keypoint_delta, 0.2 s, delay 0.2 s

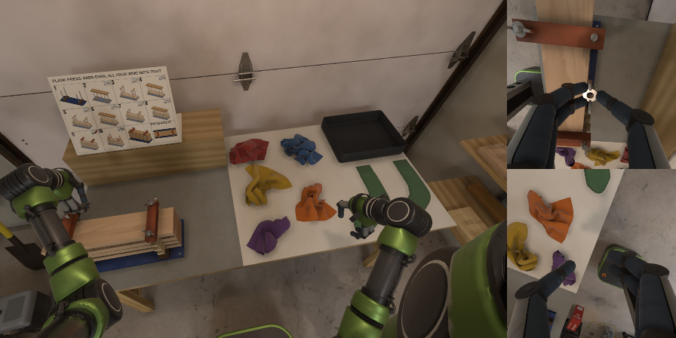R 304 724 344, -2 99 14, 58 13 -80, 46, tips 0 -32 145, 12 31 146, -12 31 147. L -557 717 406, 0 100 0, -18 0 98, 10, tips 0 15 144, 12 -13 146, -12 -12 146. Base. Camera 977, 0 79 61, 100 0 0

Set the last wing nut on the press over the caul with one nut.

R503501501502501496497500503t500501500i500500500m500500500 L503499501502499489498499510t500490496i500511495m500508497 B489545511
